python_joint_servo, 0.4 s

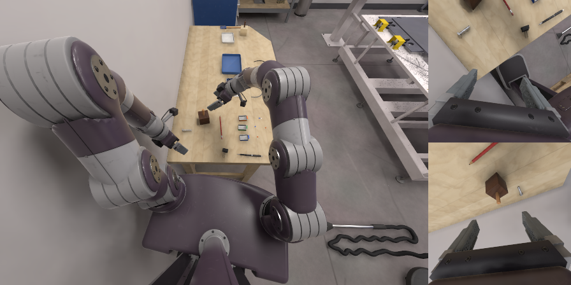R joints -20 54 -3 81 -124 -44 76, 542 126 199, 6 64 -77, -99 11 1, 94. L joints 28 -7 22 143 40 25 82, 264 229 207, 16 -22 -96, -56 -82 10, 94. Torso joints 736. Camera 5 14 792, 45 9 -89, 20 -98 0
right.servo_j([-0.352, 0.934, -0.048, 1.416, -2.159, -0.765, 1.323])
right.gripper.move(0.094)
left.servo_j([0.491, -0.114, 0.380, 2.494, 0.691, 0.439, 1.429])
left.gripper.move(0.094)
torso.move(0.736)

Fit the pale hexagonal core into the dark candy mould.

finish()
